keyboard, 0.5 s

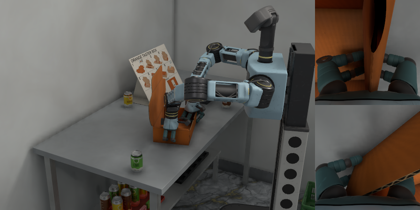R 180 922 1952, 0 100 1, -80 1 -59, 6, tips 19 -16 107, 19 6 107, -19 10 108, -19 -17 108. L 59 919 1732, -2 100 -6, -22 -7 -97, 7, tips 19 11 106, 19 -12 104, -19 -12 104, -19 11 103. Base. Camera 922, 0 38 92, 100 0 0

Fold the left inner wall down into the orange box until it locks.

R> x6 L> f6 x7 ring 0 0 1
